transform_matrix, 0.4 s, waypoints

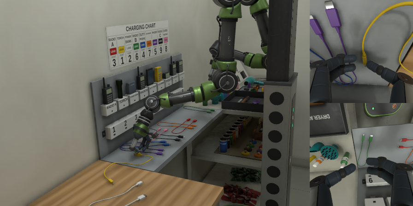R 336 -322 200, 23 1 -97, 0 100 1, 21, tips 0 -20 130, 12 18 131, -12 18 131. L 431 453 21, 20 -5 -98, 10 99 -3, 21, tips 0 19 130, 12 -18 131, -12 -19 131. Base. Camera -336 1610 646, 48 -83 -27, -87 -48 -6
right matrix: -0.973 -0.002 0.231 0.336 -0.001 1.000 0.005 -0.322 -0.231 0.005 -0.973 0.200; gripper: 0.021; thumb: 0.000 -0.020 0.130; index: 0.012 0.018 0.131; middle: -0.012 0.018 0.131
left matrix: -0.975 0.096 0.203 0.431 0.088 0.995 -0.049 0.453 -0.206 -0.030 -0.978 0.021; gripper: 0.021; thumb: 0.000 0.019 0.130; index: 0.012 -0.018 0.131; middle: -0.012 -0.019 0.131
base: 0.000 0.000 0.000

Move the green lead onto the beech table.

right matrix: -0.973 -0.002 0.231 0.335 -0.001 1.000 0.006 -0.322 -0.231 0.006 -0.973 0.200; thumb: 0.000 -0.021 0.130; index: 0.012 0.019 0.131; middle: -0.012 0.019 0.131
left matrix: -0.975 0.032 0.219 0.371 0.029 0.999 -0.017 0.374 -0.220 -0.010 -0.975 0.149
